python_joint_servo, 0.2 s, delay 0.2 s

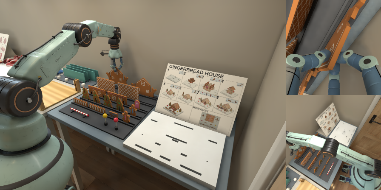R joints -4 55 39 -1 78 11, 672 44 163, 0 -1 -100, 99 -12 0, 4, tips 0 -13 146, 6 6 144, -6 6 144. Torso joints 285. Base. Camera -283 -556 573, 81 33 -49, 38 -92 1
arm.servo_j([-0.069, 0.968, 0.686, -0.020, 1.360, 0.197])
arm.gripper.move(0.004)
arm.move_thumb(0.000, -0.013, 0.146)
arm.move_index(0.006, 0.006, 0.144)
arm.move_middle(-0.006, 0.006, 0.144)
torso.move(0.285)
base.move(0.000, 0.000, 0.000)

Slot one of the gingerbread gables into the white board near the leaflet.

arm.servo_j([0.019, 0.763, 0.935, -0.006, 1.317, 0.107])
arm.gripper.move(0.000)
arm.move_thumb(0.000, 0.003, 0.138)
arm.move_index(-0.002, -0.008, 0.136)
arm.move_middle(0.002, -0.008, 0.136)
